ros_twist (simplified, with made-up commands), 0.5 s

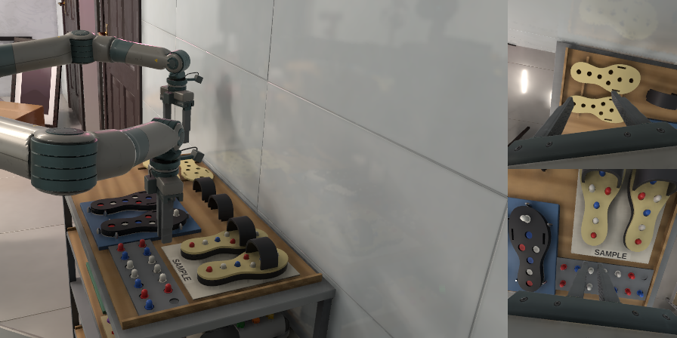R 520 -389 88, 0 1 -100, -1 -100 -1, 22. L 746 179 135, 0 0 -100, 32 -95 0, 90. Base. Camera 173 -1457 726, 44 81 -38, 89 -45 7

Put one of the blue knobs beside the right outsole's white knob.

right_twist: {linear: {x: -0.109, y: -0.211, z: -0.005}, angular: {x: 0.00, y: 0.00, z: 0.00}}
right_gripper: {position: 0.022}
left_twist: {linear: {x: 0.000, y: 0.000, z: 0.000}, angular: {x: 0.00, y: 0.00, z: 0.00}}
left_gripper: {position: 0.090}
cmd_vel: {linear: {x: 0.000, y: 0.000}, angular: {z: 0.000}}
